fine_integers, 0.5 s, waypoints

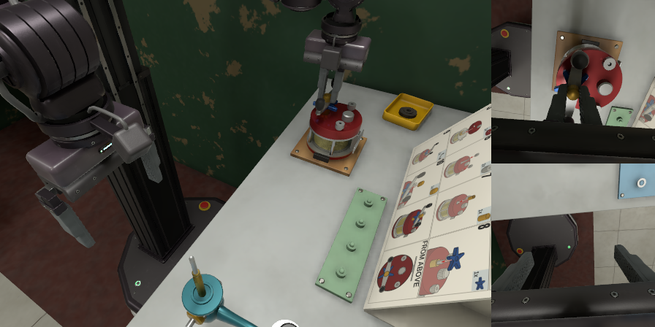R 209 -243 177, 0 0 -100, 0 -100 0, 110. L 337 194 140, 0 0 -100, 100 7 0, 16. Base. Camera 485 -369 489, -39 60 -70, 86 51 -3
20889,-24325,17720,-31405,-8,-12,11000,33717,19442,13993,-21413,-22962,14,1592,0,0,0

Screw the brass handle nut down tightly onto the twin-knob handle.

20904,-24317,17719,-31431,-10,26,11000,33741,19486,14122,-30266,-8325,19,1,-40,-28,-1
